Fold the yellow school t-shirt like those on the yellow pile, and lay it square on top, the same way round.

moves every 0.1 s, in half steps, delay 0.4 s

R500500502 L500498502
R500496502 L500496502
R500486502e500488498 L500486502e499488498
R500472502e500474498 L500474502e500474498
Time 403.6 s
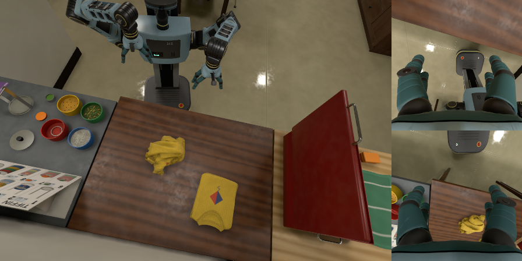C567 R450682417500600500600500508112t519434631i519566631m481566631r481434631e388654453 L536684387500600500400500492111t519566631i519434631m481434631r481566631e559655455

R500458502e500456500 L500458502e500458498
R499444504e502448499 L500444502e499448498
R500432502e504442499 L500432502e495444497
R500430502e505440497 L500430502e493442496
R500436502e504442499 L500434502e497442497
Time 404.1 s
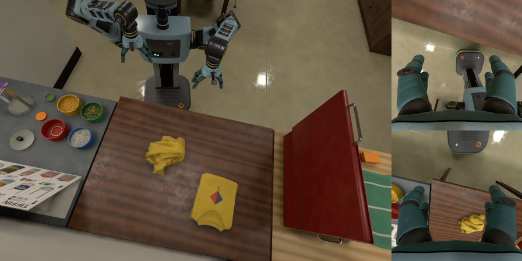C567 R450680417500600500600500508112t519434631i519566631m481566631r481434631e388653453 L536682387500600500400500492111t519566631i519434631m481434631r481566631e558654455

R500440502e502442499 L500440502e499444498
R500442502e500444498 L499442504e500444498
R500442502e500444498 L499442504e500444498
R500442502e500444498 L499442504e500444498
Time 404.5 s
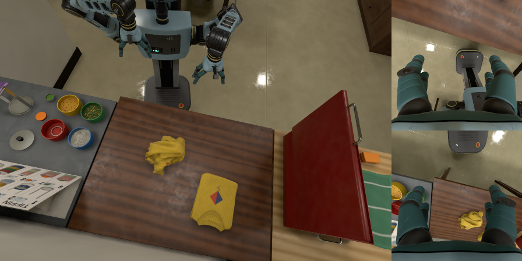C567 R450671417500600500600500508112t519434631i519566631m481566631r481434631e388644453 L536672387500600500400500492111t519566631i519434631m481434631r481566631e558645455

R499444504e500444500 L500444502e499444498
R499444504e500444500 L500444502e499444498
R500444502e500444500 L500444502e499444498
R500444502e500444498 L500444502e500444498
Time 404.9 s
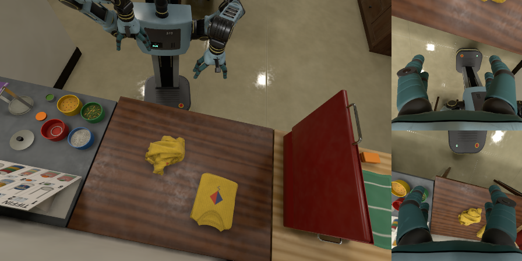C567 R450661417500600500600500508112t519434631i519566631m481566631r481434631e389635453 L536662387500600500400500492111t519566631i519434631m481434631r481566631e558636455

R501444502e500444498 L501444502e500444498
R501444502e500444498 L501444502e500444498
R500448502e500444498 L501448502e502444500
R500458502e496448499 L499456504e504446501
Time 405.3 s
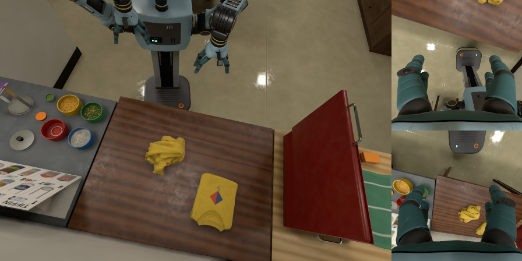C567 R450652417500600500600500508112t519434631i519566631m481566631r481434631e388625453 L536653387500600500400500492111t519566631i519434631m481434631r481566631e558627455

R500472502e496464499 L499472504e504462501
hold
L500494502
hold
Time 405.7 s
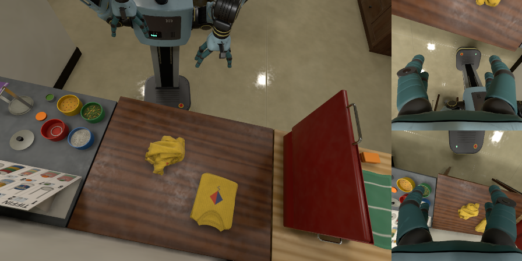C567 R450643417500600500600500508112t519434631i519566631m481566631r481434631e388616453 L536645387500600500400500492111t519566631i519434631m481434631r481566631e558618455

hold
R499498504
hold
hold
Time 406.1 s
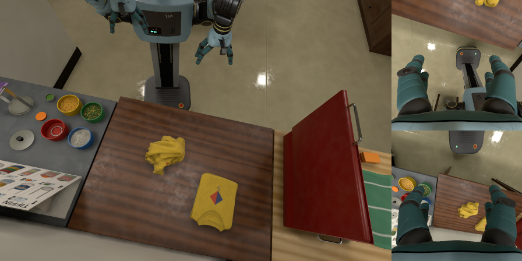C567 R450640417500600500600500508112t519434631i519566631m481566631r481434631e388612453 L536641387500600500400500492111t519566631i519434631m481434631r481566631e559613455

B504504497
B511512493
B519521487
B527529482
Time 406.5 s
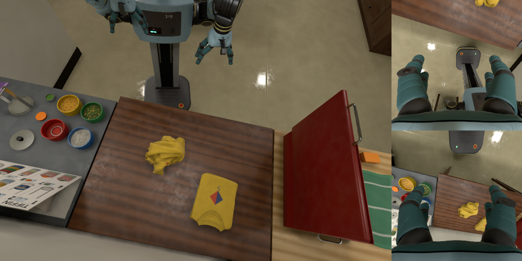C567 R450640417500600500600500508112t519434631i519566631m481566631r481434631e388612453 L536641387500600500400500492111t519566631i519434631m481434631r481566631e559613455

B534535477
B540541474
B544546471
B547549469
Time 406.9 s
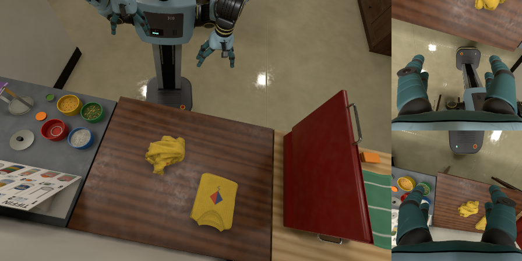C567 R453640414500600500600500505112t519434631i519566631m481566631r481434631e392612451 L538641381500600500400500495111t519566631i519434631m481434631r481566631e562613450

B548550468
B548549468
B547548469
B544545470
